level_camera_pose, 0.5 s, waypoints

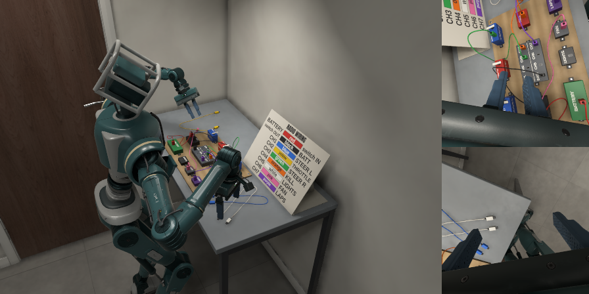R 23 903 945, -1 100 0, -48 0 -88, 110. L -125 877 1541, 43 83 -36, -89 46 -1, 25. Base. Camera 1109, 0 57 82, 100 1 0
R506726486499600500452500412110 L469719635543583464411546499025 B500500500

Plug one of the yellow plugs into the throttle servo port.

L480724672546589498424540550025
